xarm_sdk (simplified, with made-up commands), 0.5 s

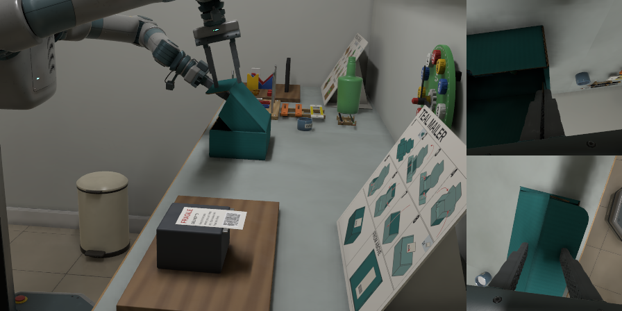R 610 151 1044, 23 0 -97, -97 0 -23, 57. L 628 279 959, 83 -8 -55, 9 100 -2, 2. Base. Camera 641 -1500 1332, 0 95 -30, 100 1 3
right.set_servo_cartesian([609.5, 150.7, 1043.5, -166.6, 0.3, -90.0])
right.set_gripper_position(376)
left.set_servo_cartesian([627.9, 279.3, 958.9, -178.4, 56.8, 176.3])
left.set_gripper_position(13)
base.move(0.0, 0.0, 0.0)

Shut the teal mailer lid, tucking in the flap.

right.set_servo_cartesian([609.3, 150.5, 1056.6, -166.9, 0.0, -90.1])
right.set_gripper_position(374)
left.set_servo_cartesian([627.8, 279.7, 957.4, -177.7, 55.8, 176.9])
left.set_gripper_position(0)
